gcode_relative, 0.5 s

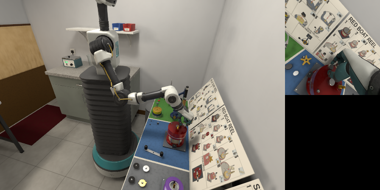R 556 -365 137, -1 -1 -100, 100 -7 0, 12, tips 14 28 124, 15 66 125, 7 44 65, -10 42 57, -22 41 52. Base. Camera 334 -1015 712, -6 86 -51, 100 8 2

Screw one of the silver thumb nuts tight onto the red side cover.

G91 G1 X0.8 Y0.3 Z0.5 A0.4 B0.1 C50.0 S12.8
M100 (thumb) 0.9 -0.8 1.0
M100 (middle) -0.9 -0.6 5.5
M100 (ring) 0.2 -3.3 6.8
M100 (little) 0.1 -1.3 7.3
